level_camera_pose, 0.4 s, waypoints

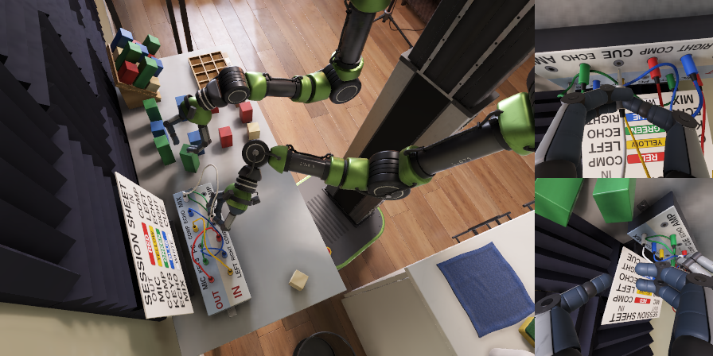R -188 779 474, -36 72 -60, 92 16 -35, 28, tips 0 -23 129, 12 22 131, -12 22 131. L -95 868 294, -61 73 -29, 28 -14 -95, 0, tips 0 7 128, 12 2 127, -12 -13 132. Base. Camera 1747, 6 89 44, 100 -7 0
R453695369464572440592516465028t500500500i500500500m500500500 L476717323439573471528486405000t500500500i500500500m500500500 B500500500

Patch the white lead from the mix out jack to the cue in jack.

Ri500501499m500500499 L476719323t500487494i500507494m500528473
